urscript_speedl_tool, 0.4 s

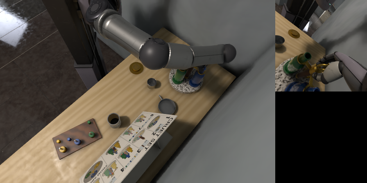R 268 701 476, -1 100 0, -39 0 92, 21, tips 13 21 104, 20 54 106, 5 55 105, -8 36 47. Base. Camera 873, 0 91 42, 100 0 0

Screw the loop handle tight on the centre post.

speedl(in_tool([0.001, 0.001, 0.000, 0.02, 0.00, -1.22]), a=5)
rq_move(166)
set_thumb([-0.004, -0.035, 0.006])
set_index([0.004, 0.028, 0.006])
set_middle([0.000, 0.026, 0.006])
set_ring([0.000, 0.000, 0.000])
set_base([0.000, 0.000, 0.000])
